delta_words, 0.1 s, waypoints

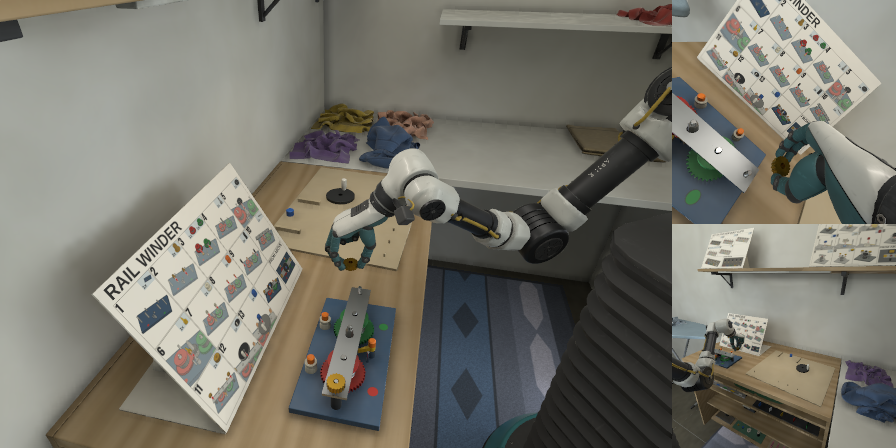R 33 527 679, 0 100 1, -100 0 7, 22, tips 15 28 124, 24 65 125, 6 66 125, -10 43 56, -22 42 51. Base. Camera 642, 0 54 84, 100 0 0

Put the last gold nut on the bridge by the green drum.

R right 18 near 34 ccw 6 close 14t502518495i498492498m500491497r500500500l501499500 B500501501
